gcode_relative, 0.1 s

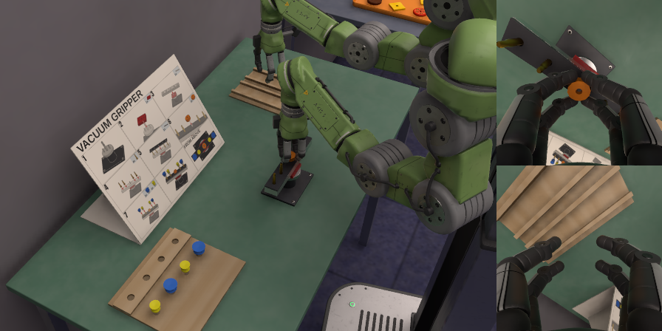R 527 -410 129, 0 0 -100, -61 79 0, 43, tips 18 -30 146, 18 29 146, -18 30 146, -18 -29 146. L 394 -91 114, 0 0 -100, -42 91 0, 4, tips 19 9 146, 18 -10 146, -18 -8 146, -18 10 146. Base. Camera 227 949 1130, 18 -68 -71, -97 -26 0

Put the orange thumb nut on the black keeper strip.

T1 G91 G1 X0.0 Y0.0 Z0.0 A0.0 B0.0 C0.0 S42.7
T2 G91 G1 X0.0 Y0.0 Z0.0 A0.0 B0.0 C-11.3 S1.8
T2 M100 (thumb) 0.2 -1.2 -0.5
T2 M100 (index) 0.0 1.7 0.0
T2 M100 (middle) 0.0 1.1 0.0
T2 M100 (ring) 0.0 -1.5 -0.5
